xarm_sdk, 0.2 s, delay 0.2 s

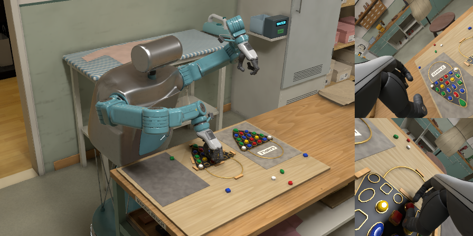R 503 -34 843, 0 0 -100, 96 -28 0, 9, tips 18 29 107, 18 62 108, 7 45 62. L 451 291 1115, 0 0 -100, -98 19 0, 21, tips 16 -22 107, 17 -72 108, 6 -44 74. Base. Camera 1322 -1333 1842, -54 70 -46, 79 62 1
right.set_servo_cartesian([502.6, -33.7, 843.1, 179.8, 0.1, 73.8])
right.set_gripper_position(82)
right.move_thumb(17.7, 29.4, 107.2)
right.move_index(18.0, 62.3, 108.1)
right.move_middle(6.7, 45.2, 62.3)
left.set_servo_cartesian([451.1, 291.5, 1115.3, -179.7, -0.2, -101.2])
left.set_gripper_position(187)
left.move_thumb(16.4, -21.7, 106.7)
left.move_index(16.7, -72.0, 107.5)
left.move_middle(6.1, -43.6, 74.0)
base.move(0.0, 0.0, 0.0)

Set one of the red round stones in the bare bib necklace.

right.set_servo_cartesian([518.3, -37.6, 829.6, 179.9, 0.1, 73.8])
right.set_gripper_position(94)
right.move_thumb(17.7, 28.9, 106.4)
right.move_index(18.0, 64.0, 108.2)
right.move_middle(6.7, 43.5, 71.4)
left.set_servo_cartesian([450.9, 291.5, 1115.4, -179.7, -0.2, -101.2])
left.set_gripper_position(189)
left.move_thumb(16.4, -21.6, 106.7)
left.move_index(16.1, -71.7, 107.5)
left.move_middle(6.1, -43.5, 73.3)
